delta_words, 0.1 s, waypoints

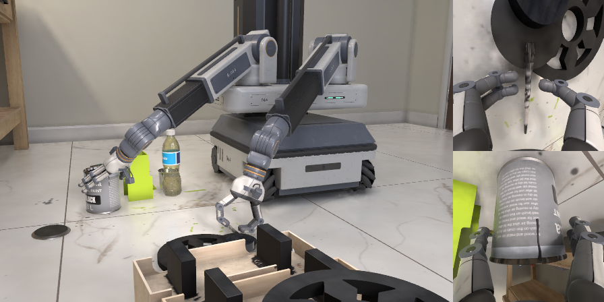R -398 358 1290, -60 67 45, -60 0 -80, 126, tips 0 -75 146, 12 74 147, -12 74 147. L 17 425 1045, -35 91 -22, -91 -39 -16, 29, tips 0 24 129, 12 -23 130, -12 -23 130. Camera 454, 0 20 98, 100 0 0

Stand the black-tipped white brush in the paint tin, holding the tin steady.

R left 5 down 8 away 4 tipaway 0 L left 4 down 7 near 1 open 1t500500500i500500500m500500500
